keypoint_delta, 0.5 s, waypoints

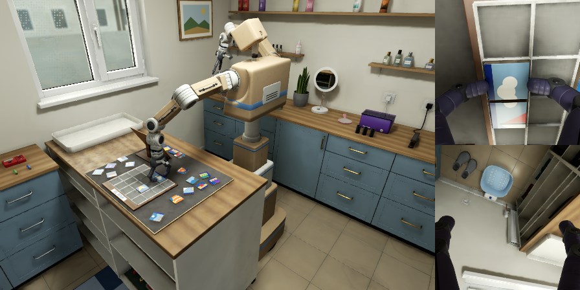R -8 428 1973, -28 96 10, -32 0 -95, 126, tips 0 -74 146, 0 74 147. L -302 804 1126, 0 100 0, -67 0 -74, 42, tips 0 30 131, 0 -29 131. Base. Camera 1675, 0 47 88, 100 0 0

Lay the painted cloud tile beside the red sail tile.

R500500500500500500500500500 L500500500495500493505500507t500505500i500496501 B500500500
